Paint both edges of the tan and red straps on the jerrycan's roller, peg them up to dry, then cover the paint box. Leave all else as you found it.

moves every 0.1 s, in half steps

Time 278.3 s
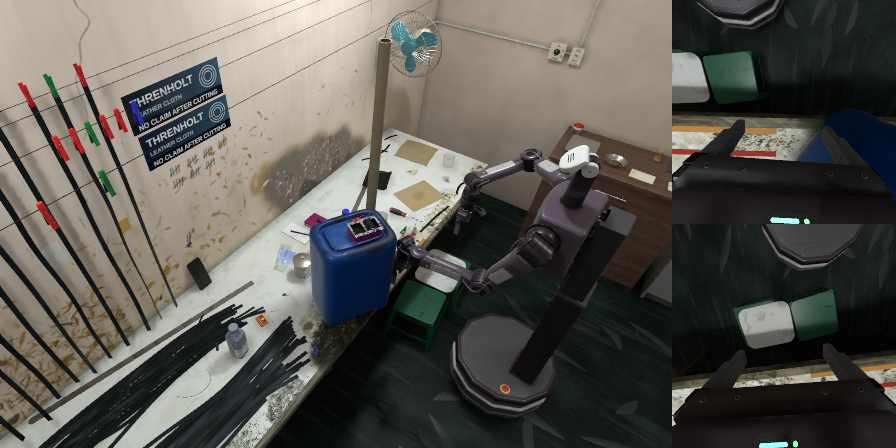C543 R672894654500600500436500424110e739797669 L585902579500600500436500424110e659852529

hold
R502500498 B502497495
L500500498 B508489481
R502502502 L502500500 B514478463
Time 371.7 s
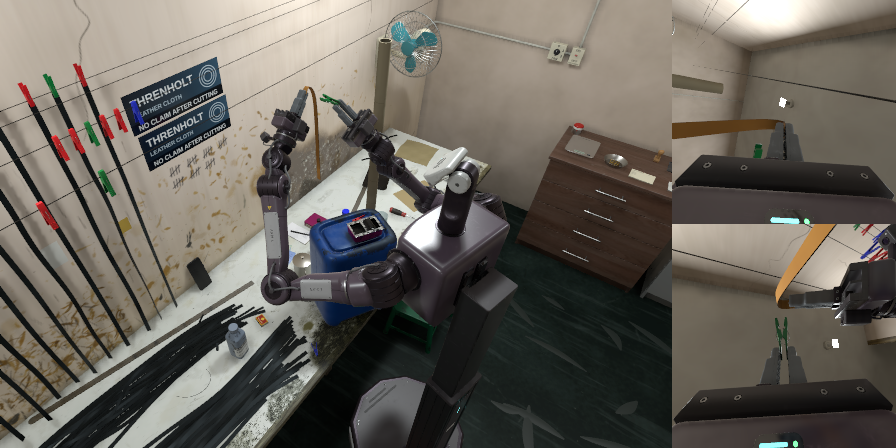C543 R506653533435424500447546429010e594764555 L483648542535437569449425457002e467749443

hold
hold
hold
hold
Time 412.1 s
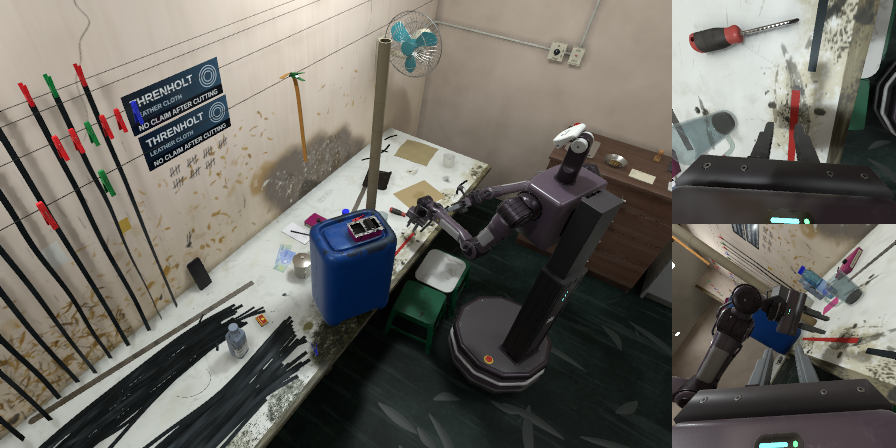C543 R654885675413500451470578554030e771834674 L610911668482597515576523440029e664854581

hold
hold
hold
hold
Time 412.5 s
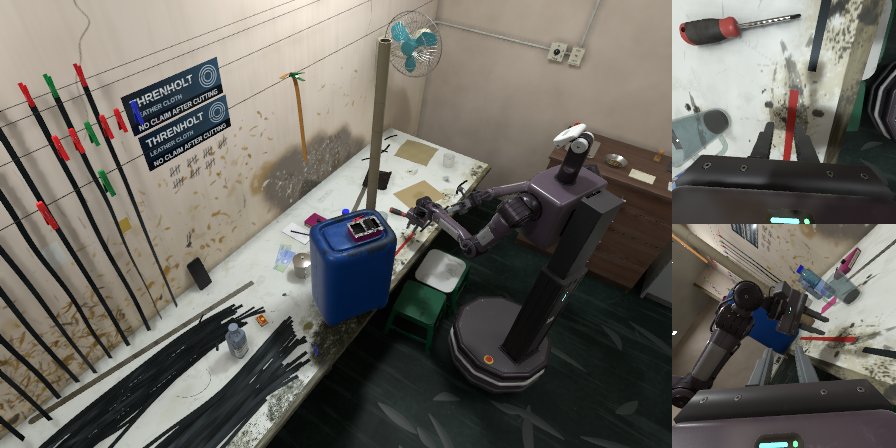C543 R654886675413500451470578555030e770834673 L610912668483598514578522441029e664853582

hold
hold
hold
hold
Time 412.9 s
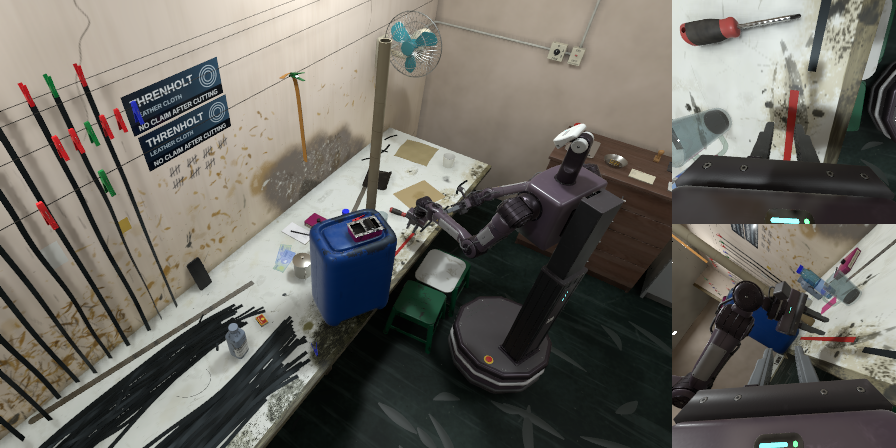C543 R654886675413500451470578555030e770834673 L610912668483598514578522441029e664854582

R500502502 L500502500
R499502504
L500500500
hold
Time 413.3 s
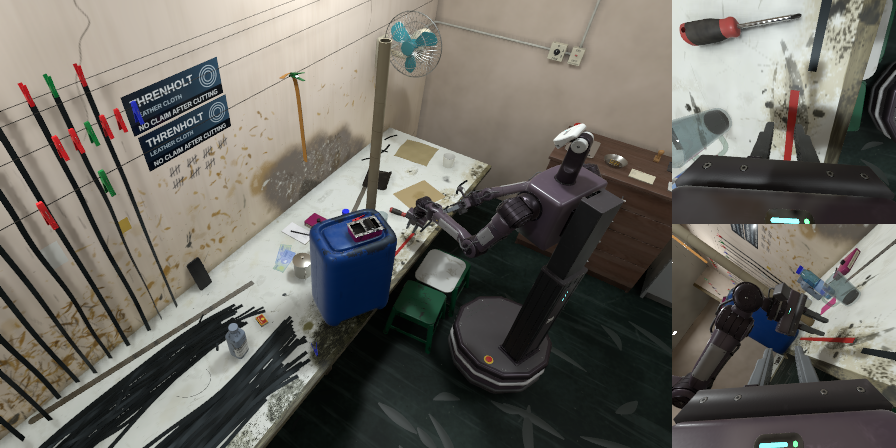C543 R654886676413500451470578555030e769834673 L610912668483598514578522441029e664853582

hold
L502516500495498495500
L504532503490498488500
L506542503488500484500
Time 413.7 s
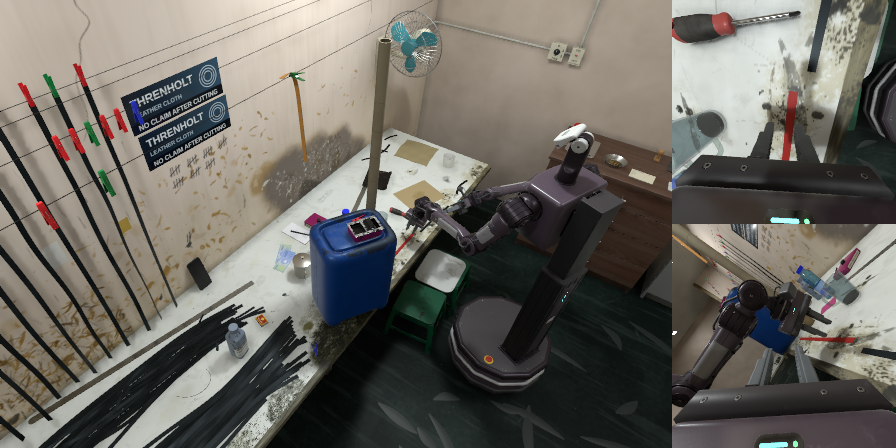C543 R654886676413500451470578555030e769834673 L610915669487599509579516441029e663852586

L506546501489500482500
L506542501488498484500
L506536501490498486500
L504528501
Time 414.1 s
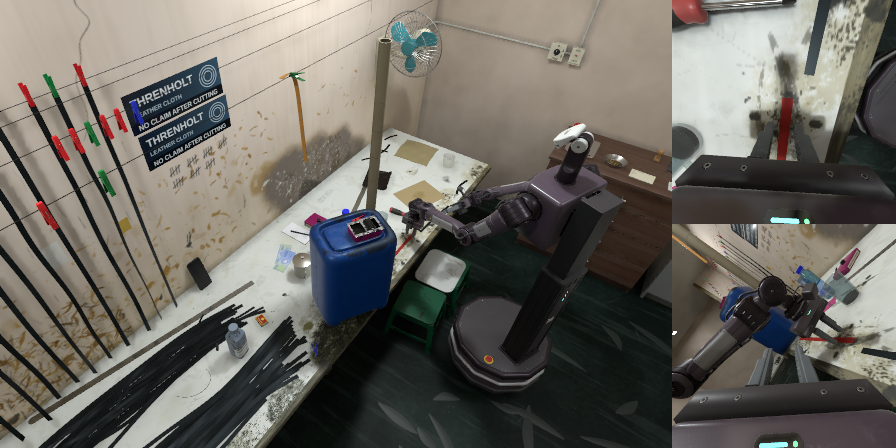C543 R654886676413500451470578555030e770834673 L611925669499600500581501441029e659846596

L502522498498500498500
L502516498
L500512498
hold
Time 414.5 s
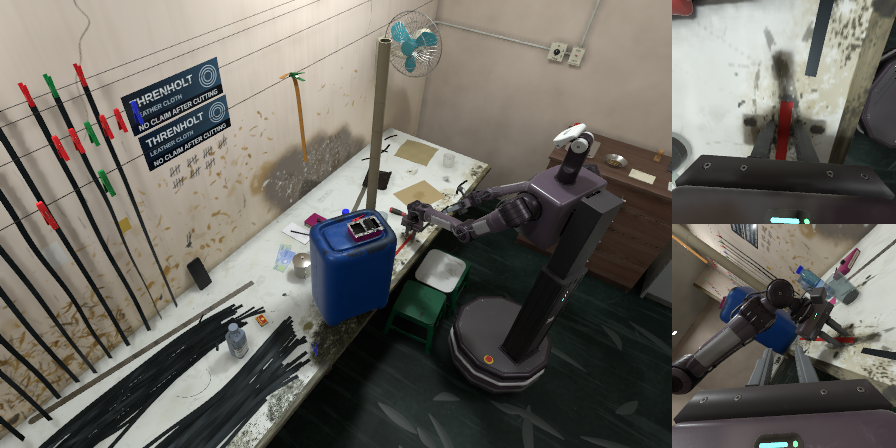C543 R654886676413500451470578555030e770834673 L611928669500600500581500441028e658845598

hold
hold
L500504498500500500497
hold
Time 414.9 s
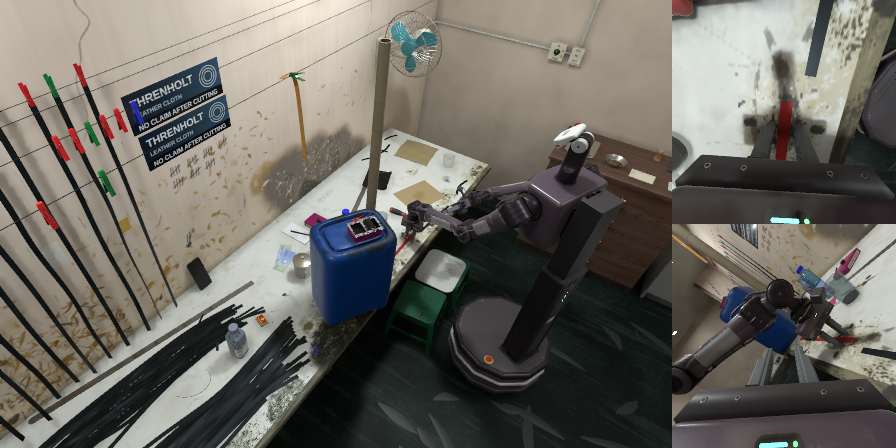C543 R654886676413500451470578555030e769834673 L611928669500600500581500441028e658845597

hold
hold
L502504498500500500497
hold
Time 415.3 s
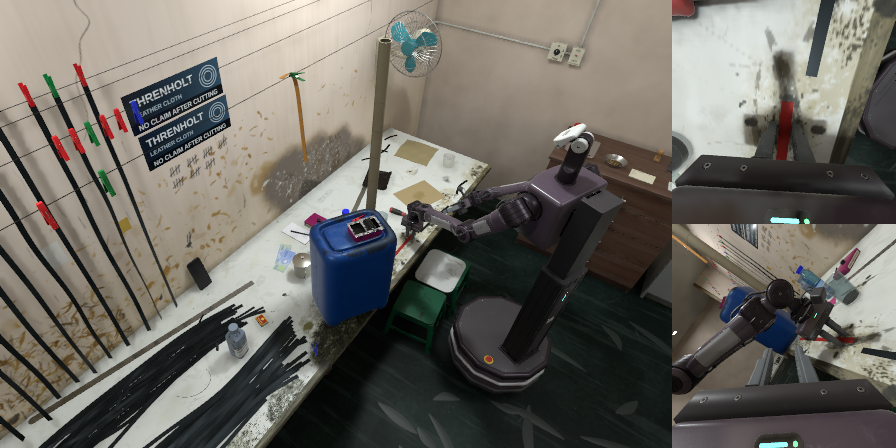C543 R654886676413500451470578555030e769834673 L611928669500600500581500441022e658845597

L502504498500500500497
hold
L502504498500500500497
hold
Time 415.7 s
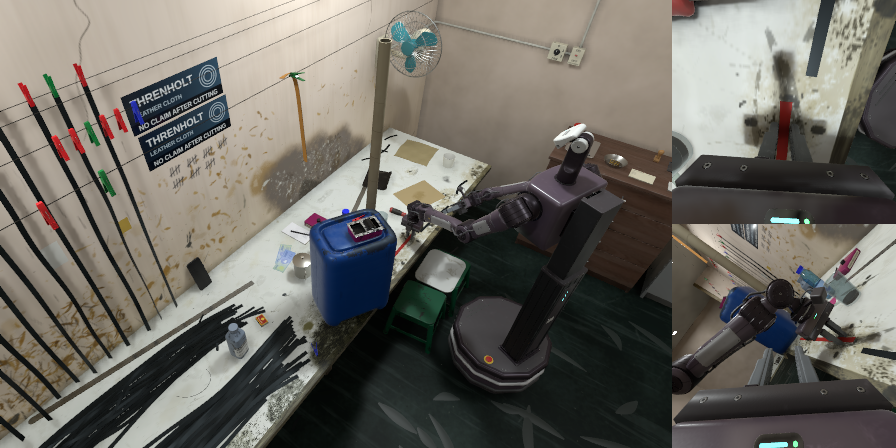C543 R654886676413500451470578555030e769834673 L611928669500600500581500441017e658845597

L502504498500500500497
hold
hold
hold
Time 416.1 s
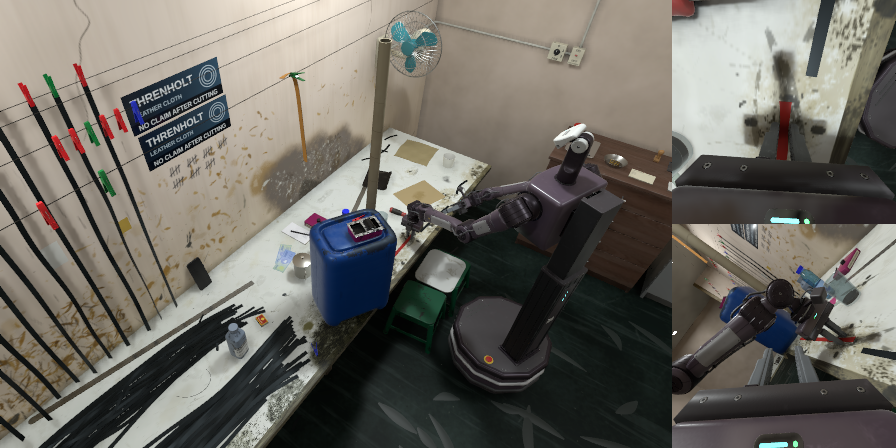C543 R654886676413500451470578555030e769834673 L611928669500600500581500441015e658845598

R500502498 L503484496502502502500
R498502498 L505464495503506505500
R495500493 L509452491509508507500
R493500493 L516450490513510510500
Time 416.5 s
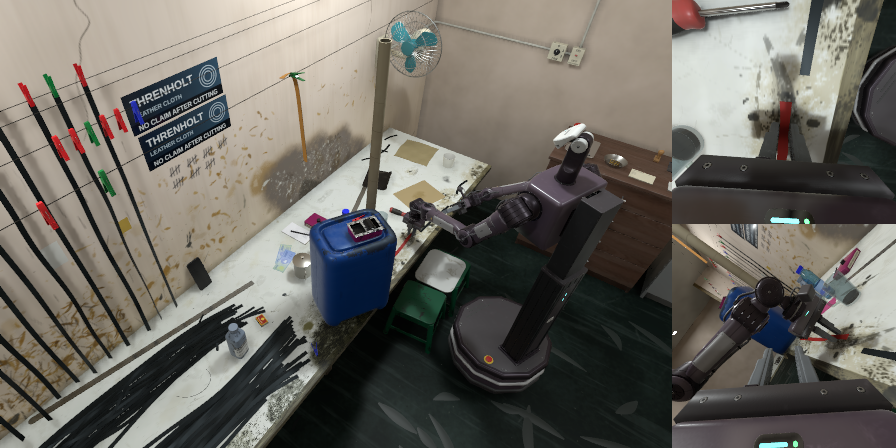C543 R653886675413500451470578555030e769834673 L612921669497600504578505438015e662849592

R491500493 L520450489518514515500
R489500492 L522448487521516519500
R487500492 L524446485521518519500
R487500490500500502500 L524444487521518519500e525518429
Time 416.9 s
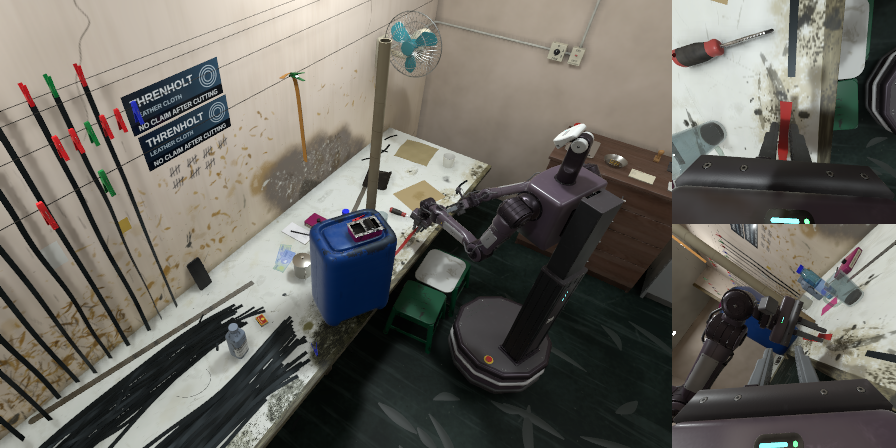C543 R650886674413500451470578555030e767835673 L617909666485597519569524431015e670856577

R485500490 L524446487523518520500
R485500492 L524446487523518520500
R487500492 L524444487523518522500
R487502490 L526444488523518522500
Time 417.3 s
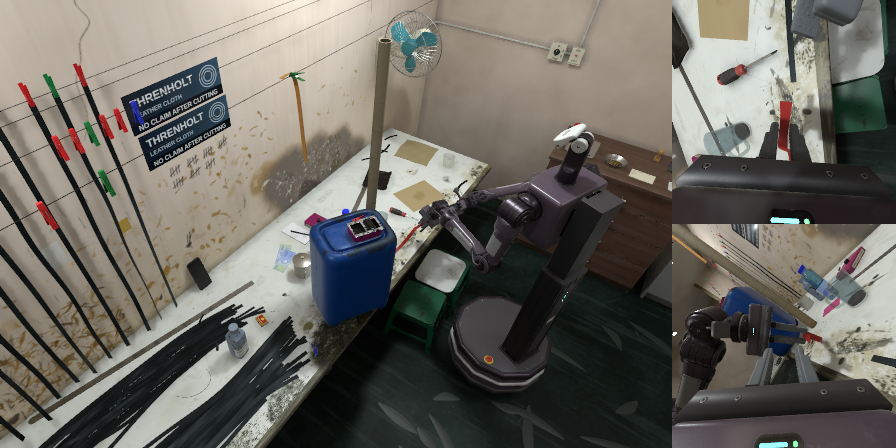C543 R647886672413499451469578555030e764835671 L622897663475589539553546429015e675858561

R489502492 L524452487520516517500
R491500495 L520460491518514515500
R493500495 L515470494513510510500e501496464
L511480496507506507500e498496475
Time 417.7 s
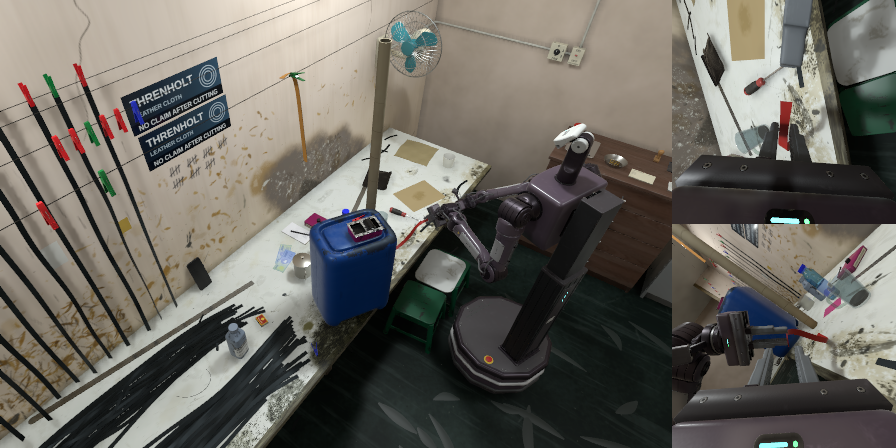C543 R645886671413499451469578555030e762835671 L627887661470579553540561431015e677858549

R498502498 Le500498490
L502500498502500500500
hold
hold
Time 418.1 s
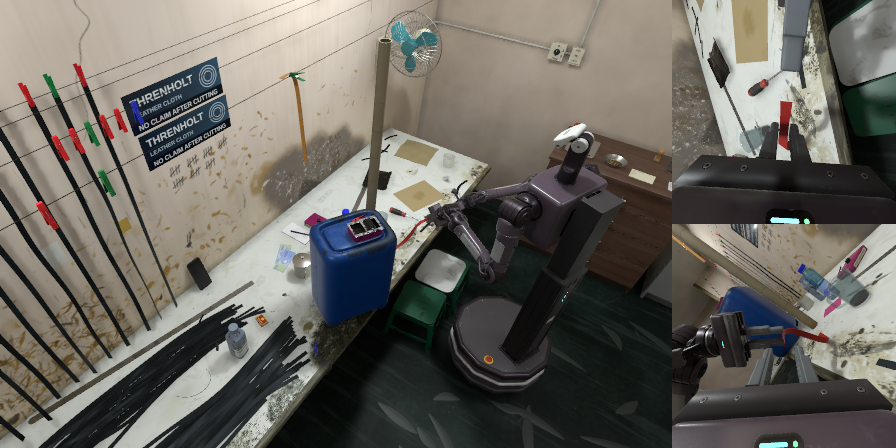C543 R644886671413500451469578555030e761835670 L627886661469578555538563432015e678857548

hold
hold
hold
R491500493506500501500
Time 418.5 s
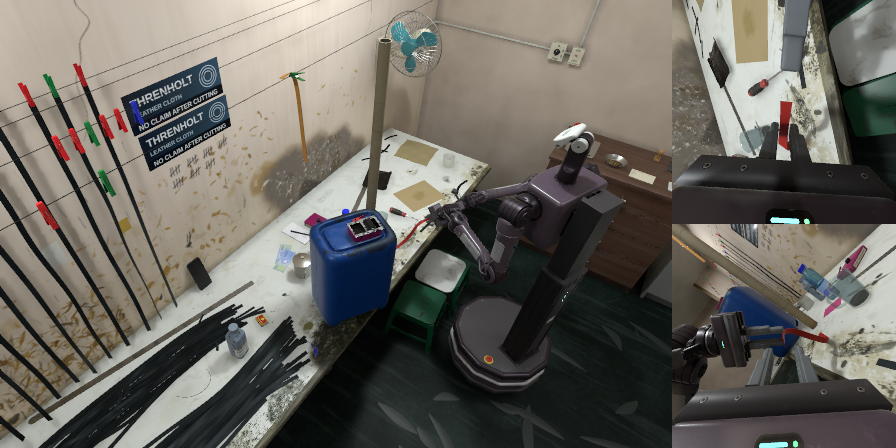C543 R644886671413500451469578555030e761835670 L627886661469578555538563432015e678857548

R480500485510500503500
R474498482510500503500
R476500482510500501500
R476500484
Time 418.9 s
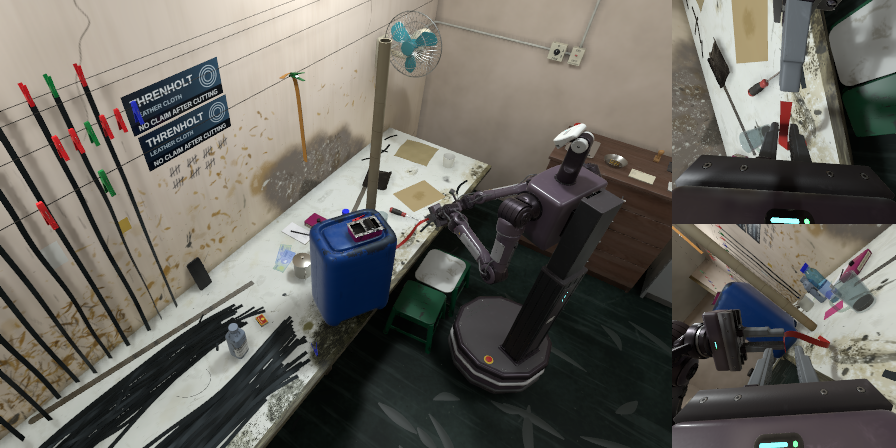C543 R639886667413502451468573560030e758835670 L627886661469578555538563432015e678857548

R476500484
R480502487
R487502490
R495500495
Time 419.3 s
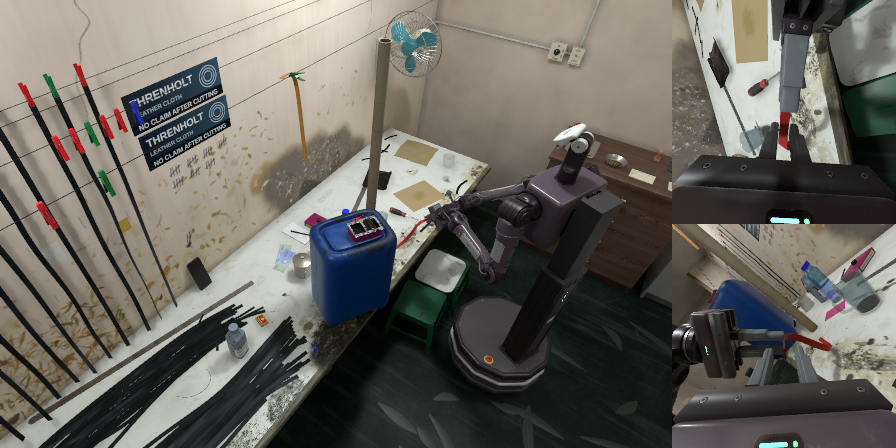C543 R635886665413502451468573561030e754835668 L627886661469578555538563432015e678857548

hold
hold
R500500498502500500470
hold
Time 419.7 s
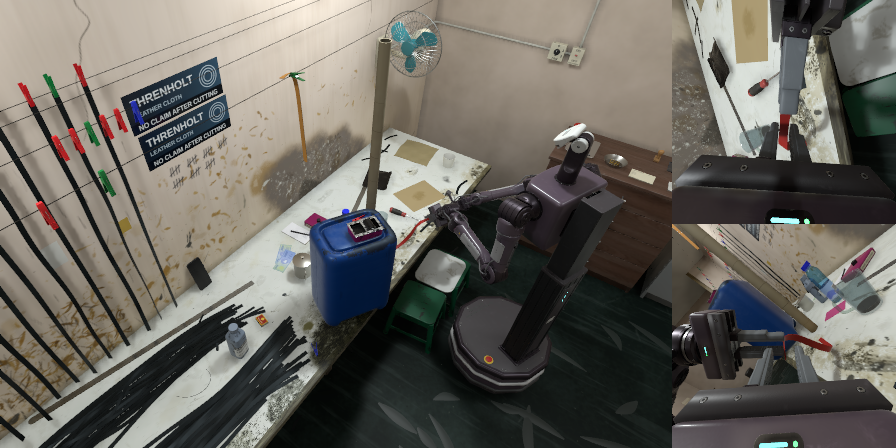C543 R634886665413502451468572561030e754835668 L627886661469578555538563432015e678857548

hold
R502502500
hold
hold
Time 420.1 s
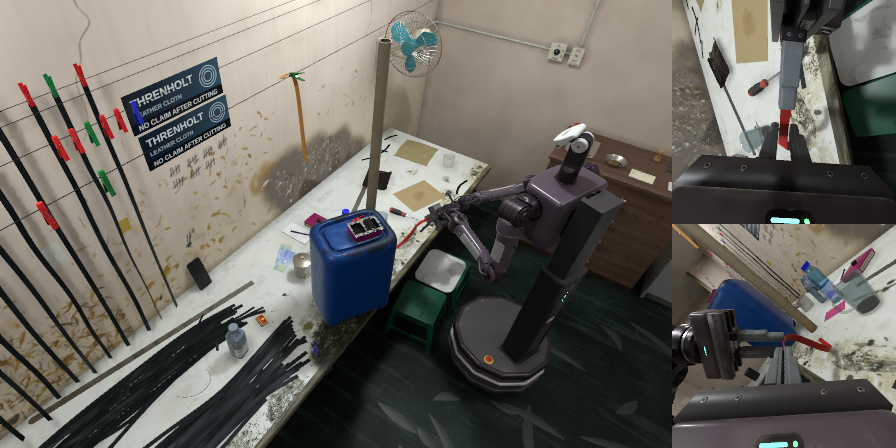C543 R634886665413502451468572561002e754835668 L627886661469578555538563432015e678857548

hold
hold
L502500498500500500535
hold
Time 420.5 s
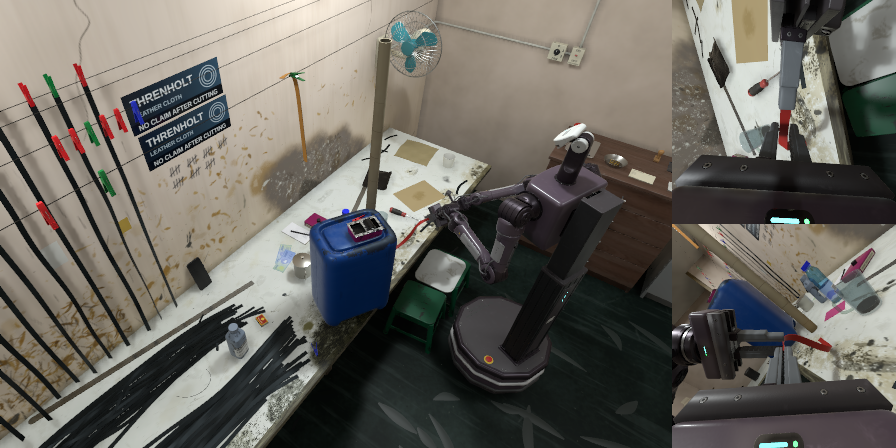C543 R634886665413502451468572561002e754835668 L627886661469578555538563432015e678857548

hold
hold
hold
hold
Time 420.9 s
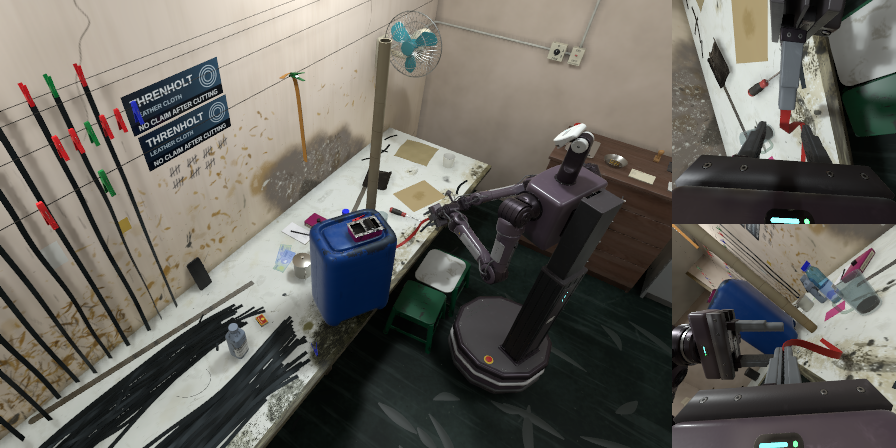C543 R634886665413502451468572561002e754835668 L627886661469578555538563432050e678857548

hold
hold
L500500498
L503496494
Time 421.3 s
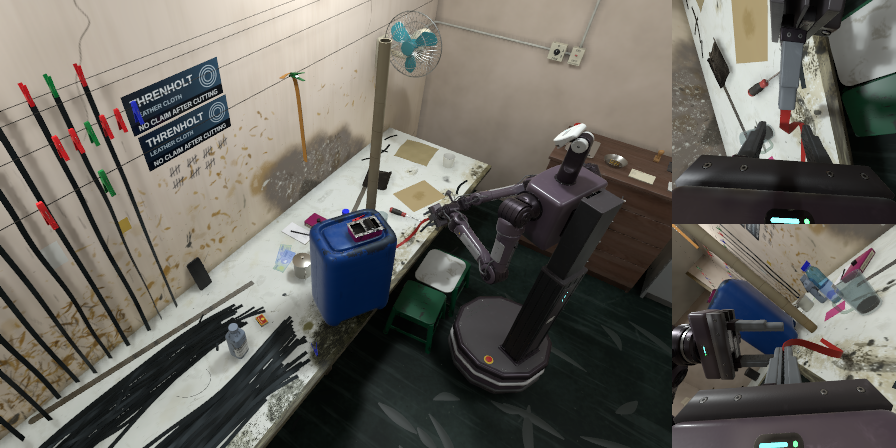C543 R634886665413502451468572561002e754835668 L627886661470578555538563432050e678857548

R498496498498500500500 L504490488502502502500
R491488495 L504484484503504505500
R481478491496500497500 L501478480505506509500
R474470488495502495500 L500474476506508511500
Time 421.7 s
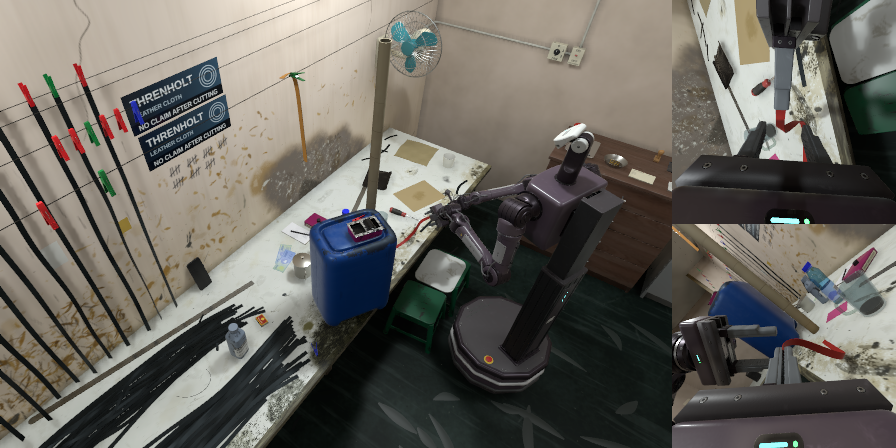C543 R632883664413502451468574560002e753834668 L628882658468576557534565433050e679857544

R464462484493502493500 L496470473507510517500
R458456484493502493500 L494462471511510522500e483480439
R450450482493502493500 L493456467514512528500e477472426
R446446480493504493500 L493450465515514535500e480464420
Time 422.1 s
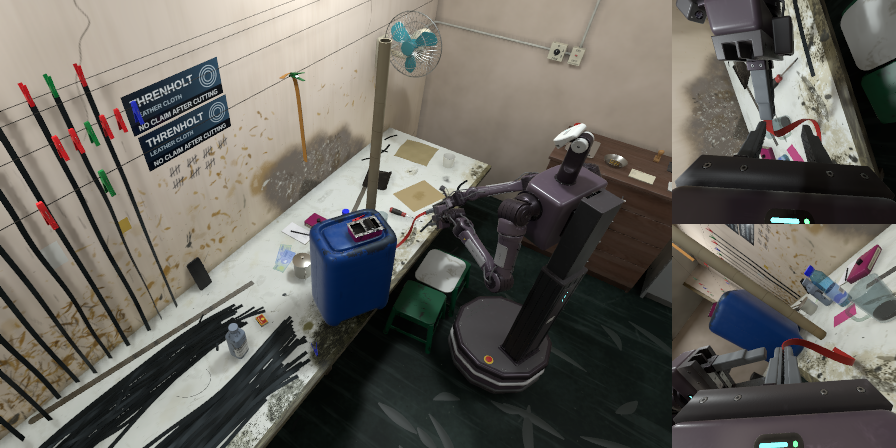C543 R622873661412504452473578556002e750832669 L626874651462565566517575436050e677852531

R442440479493506493500 L493446467518512539500
R440436481493506491500 L490442470519512545500
R440438479495506493500 L490442474520510552500
R446440484497506495500 L489440478522508554500
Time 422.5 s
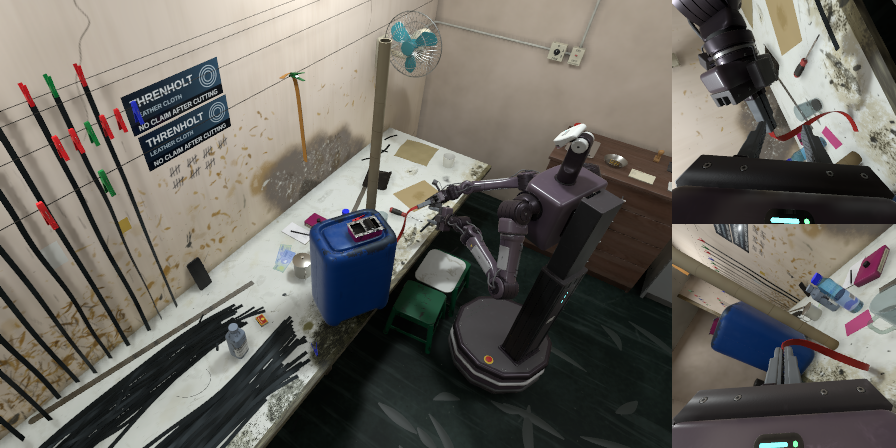C543 R609859656411507456480582553002e743827668 L624861645451539578484584448050e675843515

R455446487498506498500 L491440482522504556500
R465448491500506500500 L494440489524502558500
R475450494500506502500 L497440495524500558500
R482452497500504502500 L500440498524498558500
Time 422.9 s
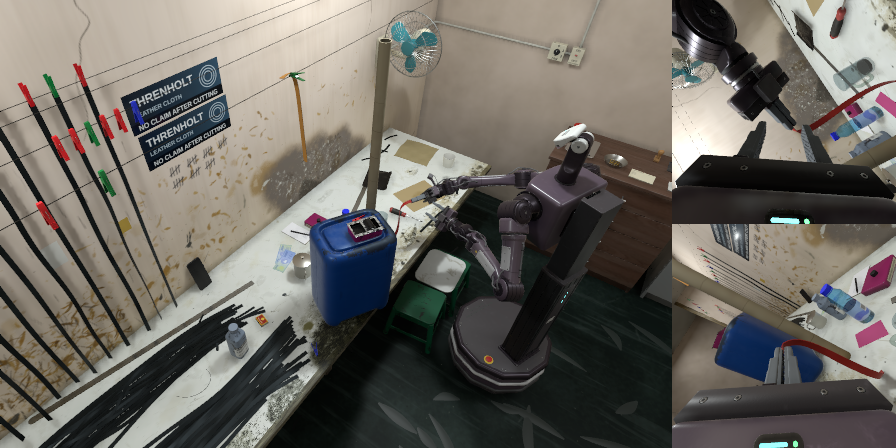C543 R600847654409507460483583553002e738824668 L622847642444502583447576462050e677840511

R490450499499504504500 L504440503523498560500
R500444500499502506500 L507442505521496560500
R510440503499500506500 L509442507522496558500
R517434507497500508500 L513444510522496558500
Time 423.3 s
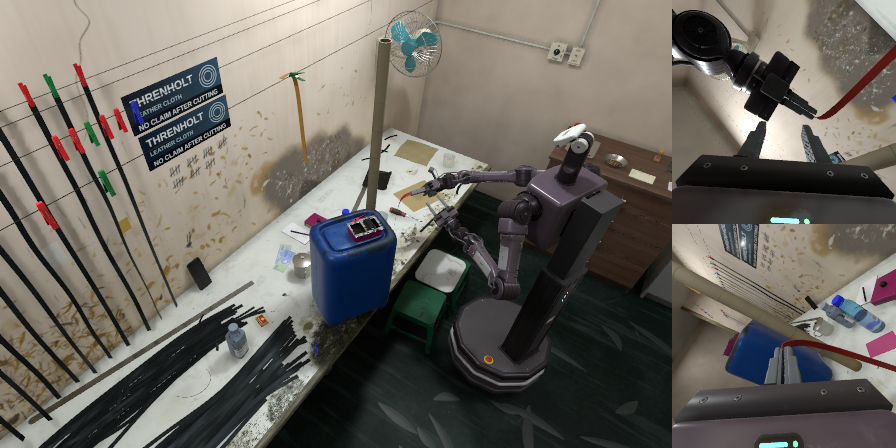C543 R599835654408504461481583553002e739822670 L623834643450463578419551472050e675843516

R525426506495498509500 L514446512522496558500
R533416507493498509500 L516446513522496556500
R539410508489496506500 L518450513520498556500
R543404509487494508500 L520452515520498554500
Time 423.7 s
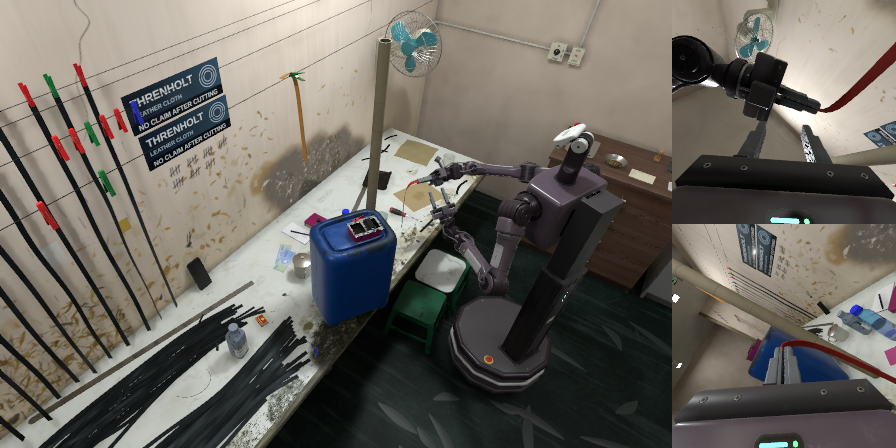C543 R606817656408496460476584548002e746821675 L626822646471433569405516475050e667848524

R547396509485494508500 L520456515521496550500
R553392510483492507500 L522460515519496545500
R557388509483492507500 L522462513518498543500
R559384509481490507500 L522464513518498541500
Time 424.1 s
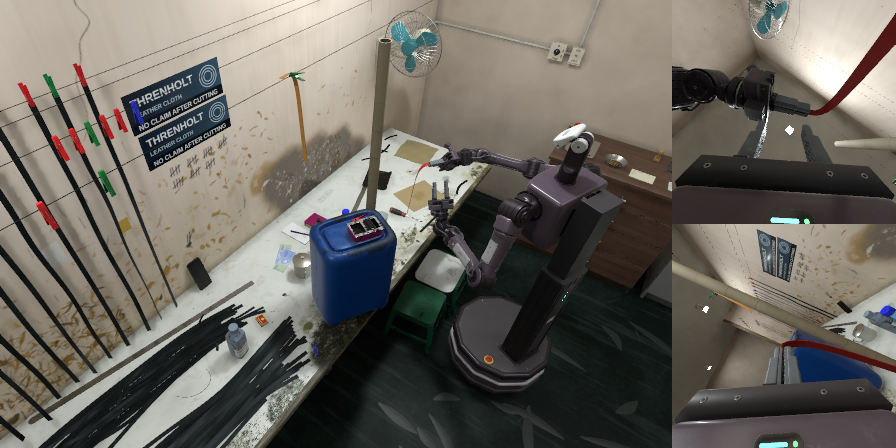C543 R617793659411486457469588536002e753819680 L630813650496418556405485472050e657849534

R559382509479490507500 L520470513517498537500
R559380509477490507500 L520472513515498533500
R559380509475490506500 L521474511516498529500
R559380509475490504500 L519476509516498527500
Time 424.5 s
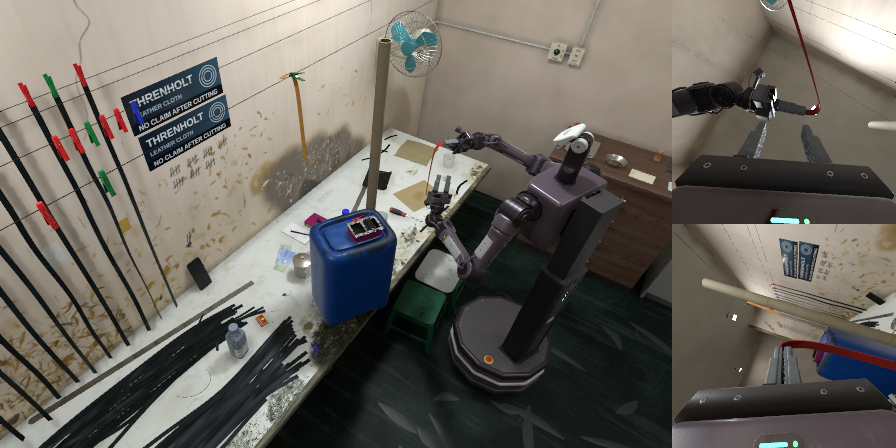C543 R630766661415474454463591517002e758816683 L634806653517413545412466467050e649849543

R561380509475490504500 L519480509515500524500
R561380509475488504500 L517480509515500522500
R557386509475488504500 L515482508515498519500
R551394508477490503500 L515484506514498516500
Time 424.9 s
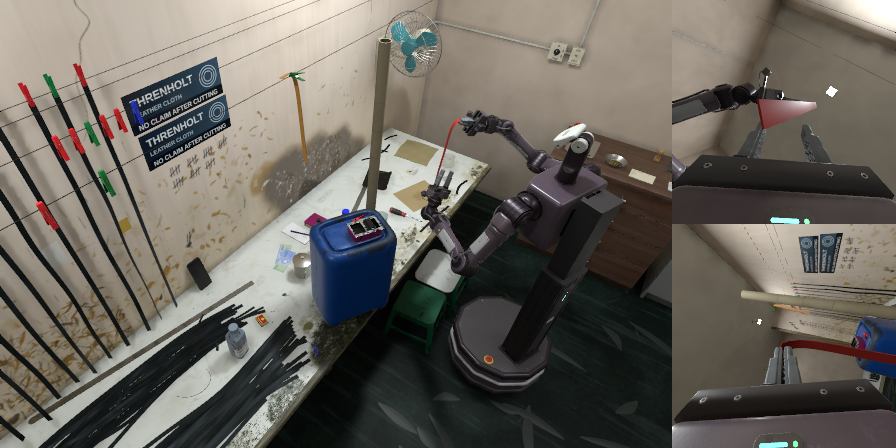C543 R643739663420463453460591496002e758812685 L638802655532412535419456461050e644847550

R546408505479492503500 L515488506512500514500
R540420504483494504500 L512490504510500512500
R534432505486494502500 L510490503507500509500
R530444503488494502500 L508494501505500509500
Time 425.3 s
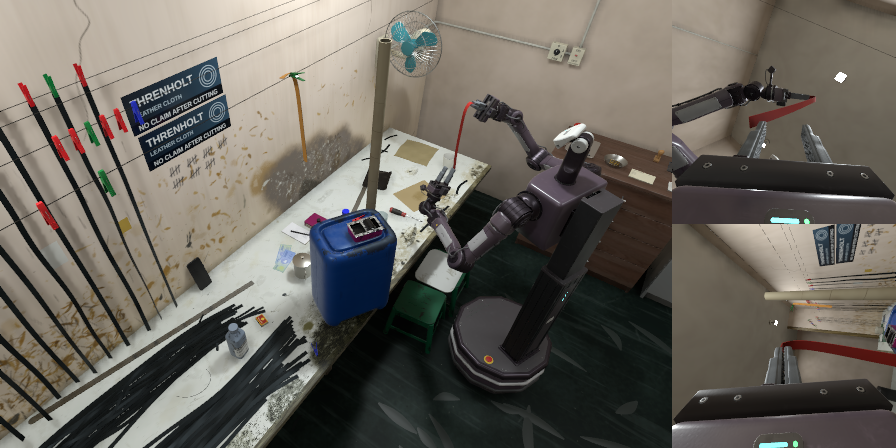C543 R651721665423456454459589482002e756807686 L640799656540413528424452458050e641846555

R524458502490496502500 L506496501505498507500
R516468500492498501500 L504496501506498503500
R512480500 L504498499504500503500
hold
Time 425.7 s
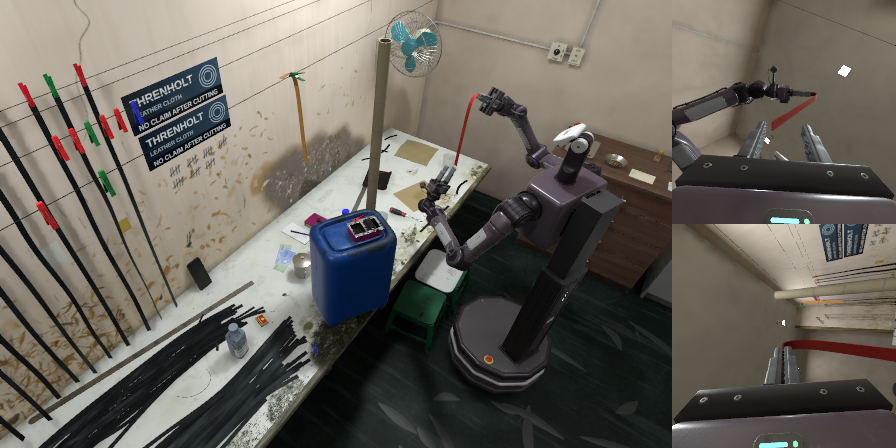C543 R655713665424452455459588476002e755805687 L641798657543413525426450455050e640846557

L502500498
hold
hold
hold
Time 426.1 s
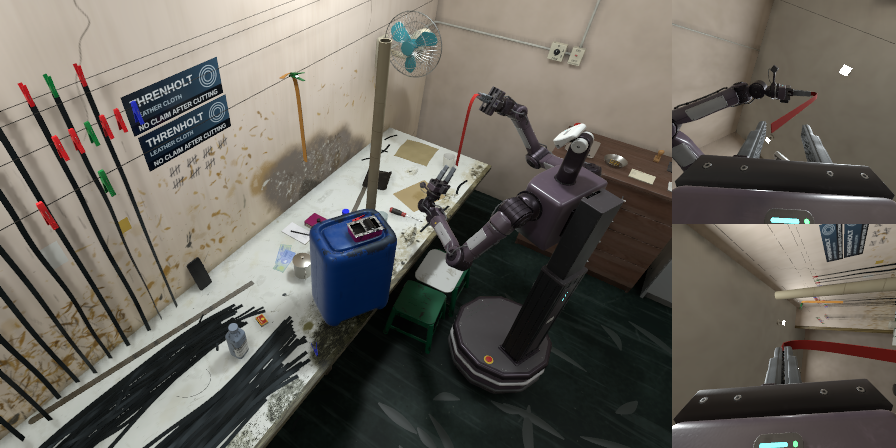C543 R655713665424452455459588476002e755805687 L641798657543413526426450455050e640846557

hold
hold
hold
hold
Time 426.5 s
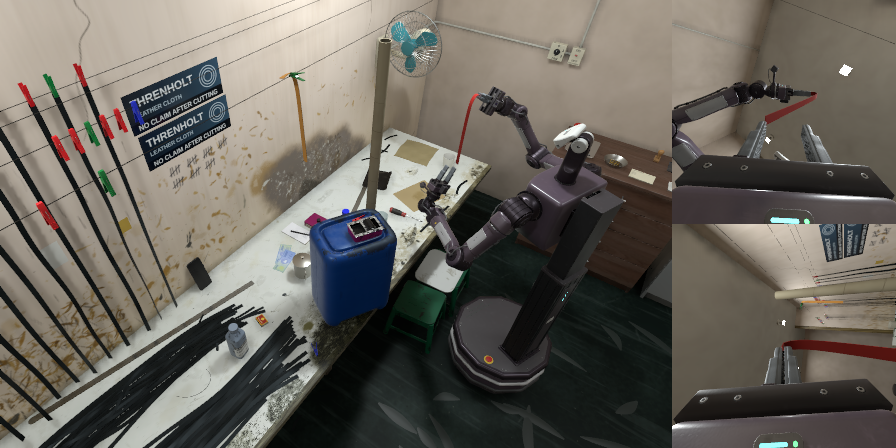C543 R655713665424452455459588476002e755805687 L641798657543413526426450455050e640846557

hold
R502500498
hold
hold
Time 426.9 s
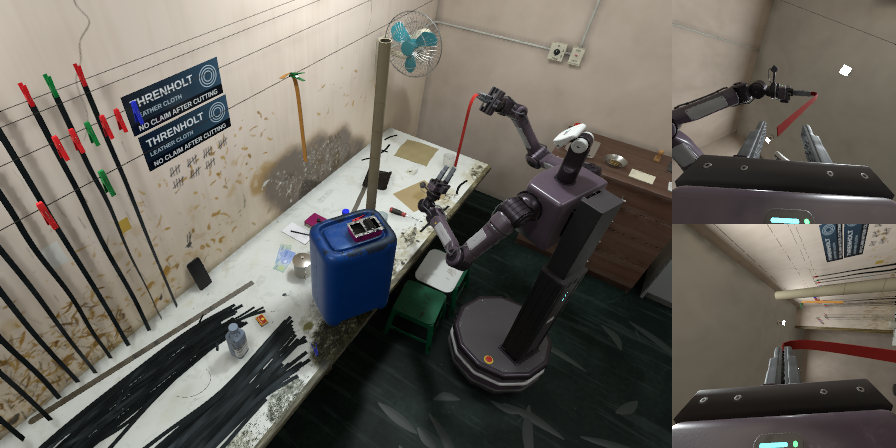C543 R655713665424452455459588476002e755805687 L641798657543413526426450455050e640846557

hold
hold
hold
hold
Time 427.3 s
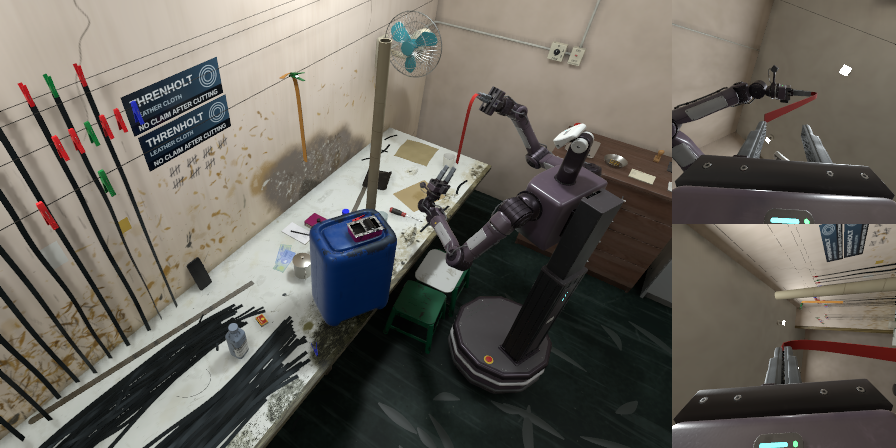C543 R655713665424452455459588476002e755805687 L641798657543413526426450455050e640846557

hold
hold
hold
hold
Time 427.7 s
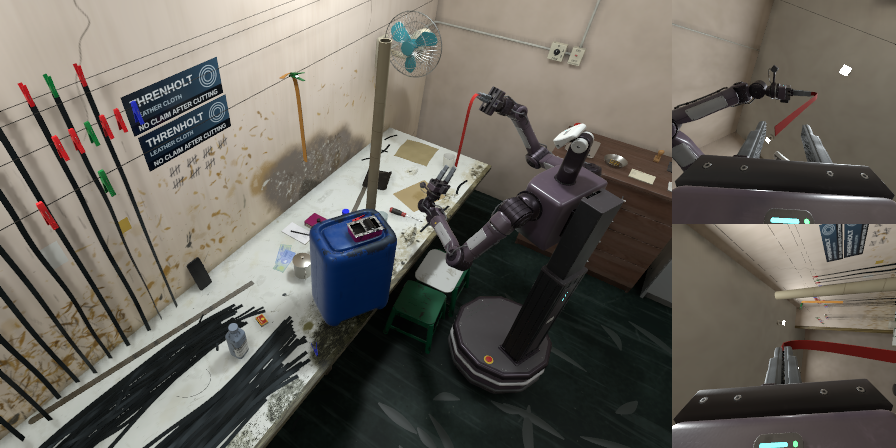C543 R655713665424452455459588476002e755805687 L641798657543413526426450455050e640846557

hold
hold
hold
hold
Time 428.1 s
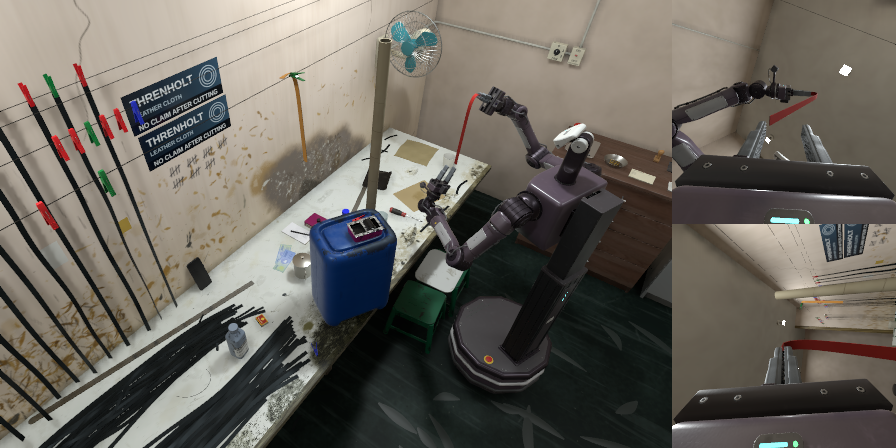C543 R655713665424452455459588476002e755805687 L641798657543413526426450455050e640846557

hold
hold
hold
hold
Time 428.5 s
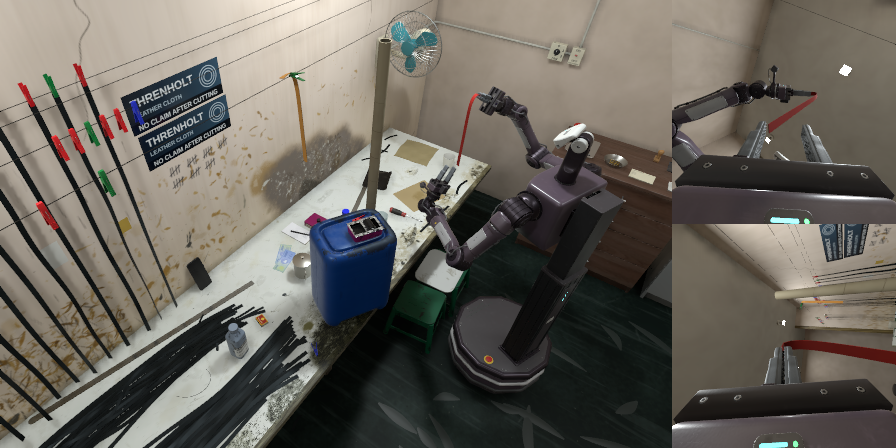C543 R655713665424452455459588476002e755805687 L641798657543413526426450455050e640846557

hold
hold
hold
hold
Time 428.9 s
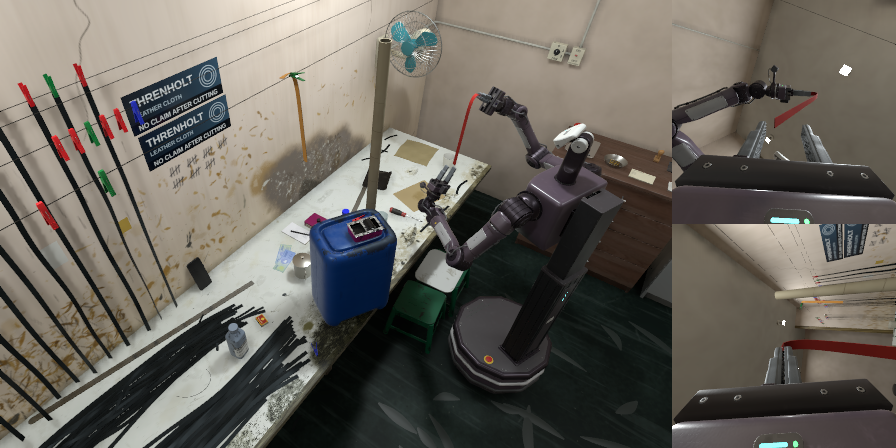C543 R655713665424452455459588476002e755805687 L641798657543413526426450455050e640846557

hold
hold
hold
hold
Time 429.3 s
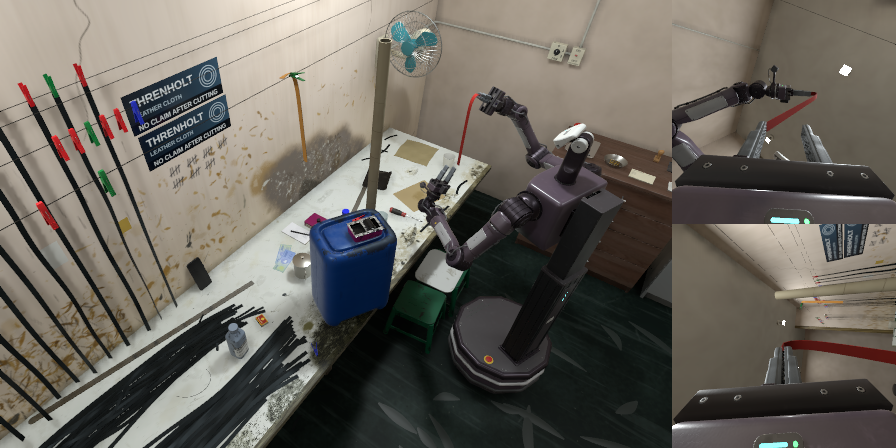C543 R655713665424452455459588476002e755805687 L641798657543413526426450455050e640846557

hold
hold
hold
hold
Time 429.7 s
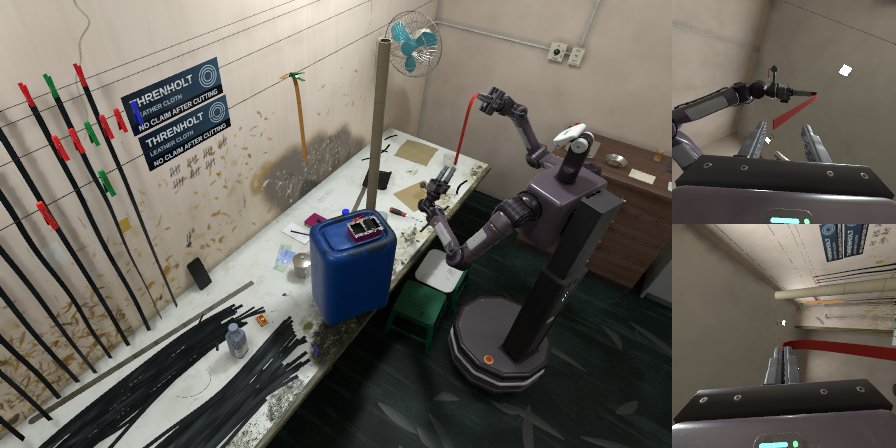C543 R655713665424452455459588476002e755805687 L641798657543413526426450455050e640846557

hold
hold
hold
hold
